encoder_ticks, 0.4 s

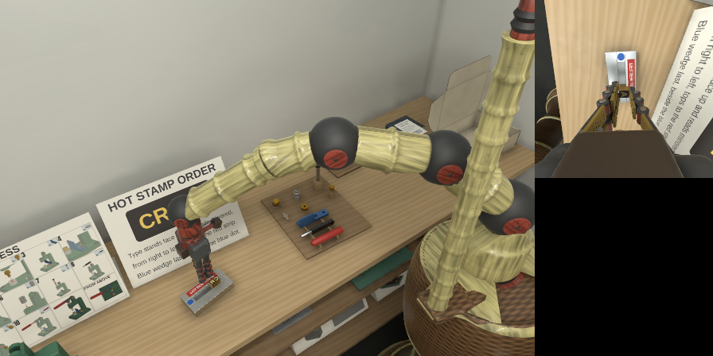R joints -66 48 20 56 -5 53 -44, 360 703 120, 8 1 -100, 92 38 8, 19. Torso joints 289. Base. Camera -419 681 1113, 72 -20 -66, -34 -94 -9
1295,2589,2278,2684,1996,2655,1551,19,289,0,0,2048

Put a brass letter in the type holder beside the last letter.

1297,2611,2291,2681,1999,2618,1544,0,289,0,0,2048
